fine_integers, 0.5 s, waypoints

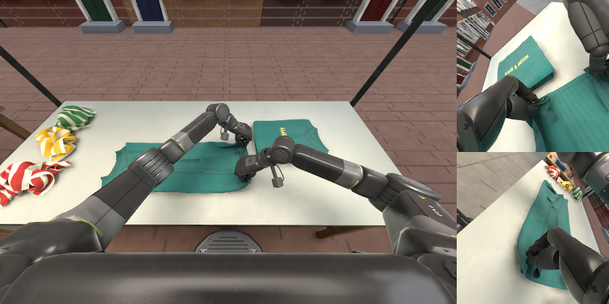R 343 -68 855, -1 -2 -100, 9 100 -2, 0, tips 13 41 125, 22 52 126, 3 53 126, -13 47 122, -28 49 110. L 524 -71 854, 0 -3 -100, -8 100 -3, 0, tips 15 -38 125, 22 -52 126, 4 -51 125, -13 -47 122, -28 -49 110. Base. Head 0 54. Camera 70 -2 1433, 58 0 -81, 0 -100 0
34322,-6761,85532,-1358,-31335,292,0,1316,4120,12529,2233,5201,12617,349,5305,12612,-1298,4734,12178,-2762,4864,10956,52395,-7096,85422,1293,-31383,449,0,1496,-3787,12511,2224,-5213,12623,381,-5125,12534,-1282,-4698,12185,-2786,-4895,10959,0,0,0,10,9418

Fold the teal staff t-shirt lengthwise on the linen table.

34402,-8112,82919,-1397,-31401,4,0,1862,7620,10828,1896,3225,11679,464,4227,12063,-1296,4723,12174,-2771,4946,10954,52283,-8437,82861,1289,-31424,-31,0,1941,-7293,10839,1924,-3169,11658,469,-4212,12035,-1277,-4753,12173,-2780,-4933,10956,-10,9,1,-8,9413
